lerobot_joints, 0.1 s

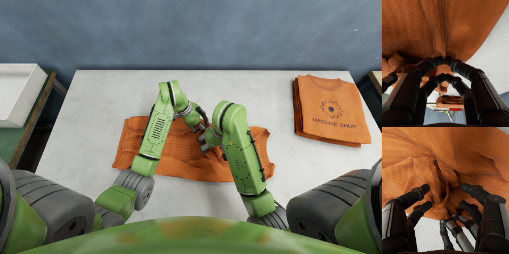R joints -21 -40 58 101 121 149 37, 347 -87 70, 8 6 -99, -24 97 4, 53, tips 18 -34 147, 18 34 147, -18 34 146, -18 -34 147. L joints -20 -6 33 87 162 127 -17, 442 -53 50, 0 -47 -88, 100 -1 0, 0, tips 18 5 148, 18 -10 148, -18 -4 148, -18 5 147. Torso joints 698. Base. Head 0 63. Camera 95 -1 725, 45 0 -89, 0 -100 0
{"right_j1.pos": -21.1, "right_j2.pos": -39.7, "right_j3.pos": 57.6, "right_j4.pos": 100.6, "right_j5.pos": 121.1, "right_j6.pos": 148.8, "right_j7.pos": 37.3, "right_grip.pos": 42, "right_thumb_x.pos": 18.1, "right_thumb_y.pos": -34.3, "right_thumb_z.pos": 146.9, "right_index_x.pos": 18.4, "right_index_y.pos": 34.4, "right_index_z.pos": 146.6, "right_middle_x.pos": -18.4, "right_middle_y.pos": 34.4, "right_middle_z.pos": 146.4, "right_ring_x.pos": -18.4, "right_ring_y.pos": -34.1, "right_ring_z.pos": 147.0, "left_j1.pos": -20.1, "left_j2.pos": -6.2, "left_j3.pos": 33.0, "left_j4.pos": 86.7, "left_j5.pos": 161.9, "left_j6.pos": 127.0, "left_j7.pos": -17.2, "left_grip.pos": 0, "left_thumb_x.pos": 18.5, "left_thumb_y.pos": 5.3, "left_thumb_z.pos": 147.7, "left_index_x.pos": 18.4, "left_index_y.pos": -10.0, "left_index_z.pos": 148.1, "left_middle_x.pos": -18.4, "left_middle_y.pos": -4.3, "left_middle_z.pos": 147.6, "left_ring_x.pos": -18.4, "left_ring_y.pos": 4.5, "left_ring_z.pos": 147.1, "t1.pos": 698.4, "forward.pos": 0.0, "left.pos": 0.0, "turn_left.pos": 0.0, "pan.pos": 0.0, "tilt.pos": 63.1}

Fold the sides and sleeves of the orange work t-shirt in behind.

{"right_j1.pos": -21.2, "right_j2.pos": -38.9, "right_j3.pos": 55.9, "right_j4.pos": 101.1, "right_j5.pos": 122.1, "right_j6.pos": 147.6, "right_j7.pos": 38.4, "right_grip.pos": 41, "right_thumb_x.pos": 18.1, "right_thumb_y.pos": -34.6, "right_thumb_z.pos": 146.9, "right_index_x.pos": 18.4, "right_index_y.pos": 34.8, "right_index_z.pos": 146.7, "right_middle_x.pos": -18.4, "right_middle_y.pos": 34.4, "right_middle_z.pos": 146.4, "right_ring_x.pos": -18.4, "right_ring_y.pos": -34.0, "right_ring_z.pos": 147.0, "left_j1.pos": -20.0, "left_j2.pos": -6.1, "left_j3.pos": 33.0, "left_j4.pos": 86.6, "left_j5.pos": 161.9, "left_j6.pos": 127.0, "left_j7.pos": -17.2, "left_grip.pos": 0, "left_thumb_x.pos": 18.5, "left_thumb_y.pos": -30.2, "left_thumb_z.pos": 122.9, "left_index_x.pos": 18.4, "left_index_y.pos": 39.2, "left_index_z.pos": 110.1, "left_middle_x.pos": -18.4, "left_middle_y.pos": 41.4, "left_middle_z.pos": 109.0, "left_ring_x.pos": -18.4, "left_ring_y.pos": -39.2, "left_ring_z.pos": 110.3, "t1.pos": 698.4, "forward.pos": 0.0, "left.pos": 0.0, "turn_left.pos": 0.0, "pan.pos": 0.0, "tilt.pos": 63.0}
